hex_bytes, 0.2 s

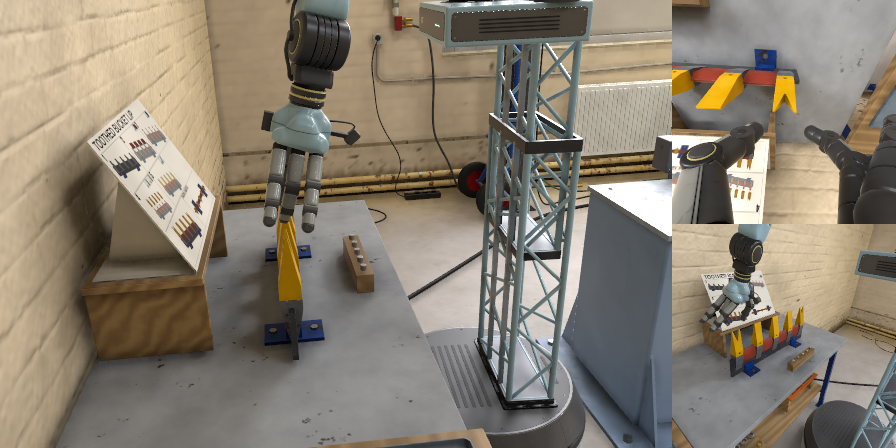R -105 352 981, -26 96 -4, 11 -1 -99, 54, tips 0 -39 176, 30 124 157, 0 38 178, -30 123 159. Camera 660, -2 37 93, 100 4 0

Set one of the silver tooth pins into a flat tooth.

8087D67F97EA819823A6480080D8008008008008007F3800800800800
